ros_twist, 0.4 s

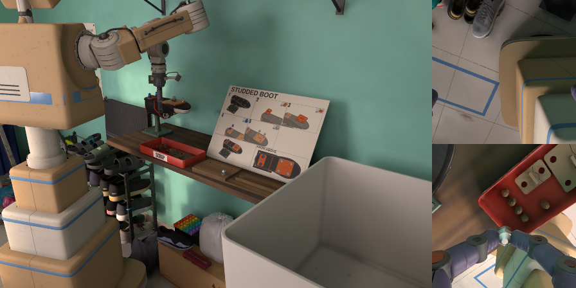R 314 -305 926, 1 2 -100, -92 -39 -1, 7, tips 0 -12 145, 0 12 146. L 272 218 726, 0 0 -100, 0 -100 0, 126, tips 0 75 146, 0 -74 147. Base. Camera -911 -860 1269, 91 24 -35, 26 -97 0

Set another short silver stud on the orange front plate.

right_twist: {linear: {x: 0.139, y: 0.072, z: 0.079}, angular: {x: -0.03, y: 0.00, z: 2.05}}
right_gripper: {position: 0.000}
right_thumb: {thumb_x: 0.000, thumb_y: 0.000, thumb_z: 0.000}
right_index: {index_x: 0.000, index_y: 0.000, index_z: 0.000}
left_twist: {linear: {x: 0.000, y: 0.000, z: 0.000}, angular: {x: 0.00, y: 0.00, z: 0.00}}
left_gripper: {position: 0.126}
left_thumb: {thumb_x: 0.000, thumb_y: 0.000, thumb_z: 0.000}
left_index: {index_x: 0.000, index_y: 0.000, index_z: 0.000}
cmd_vel: {linear: {x: 0.000, y: 0.000}, angular: {z: 0.000}}
